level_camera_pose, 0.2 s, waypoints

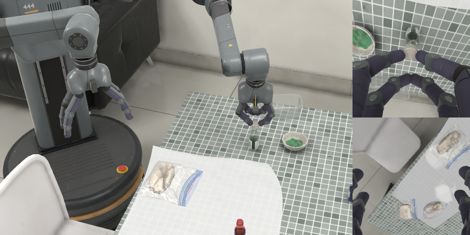R -281 966 1279, 0 100 0, 93 0 37, 151, tips 22 -87 176, 22 87 176, -22 87 176, -22 -87 176. L 190 1201 1558, 4 97 24, -99 0 14, 15, tips 22 15 175, 22 -19 175, -22 -6 175, -22 6 175. Camera 1325, -4 61 79, 100 6 0
R430742570500600500593500537151t500500500i500500500m500500500r500500500 L547800640504597524401500514015t500500500i500500500m500500500r500500500

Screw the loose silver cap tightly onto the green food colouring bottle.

L547801640504597524401500514001t500470484i500543476m500540472r500460472
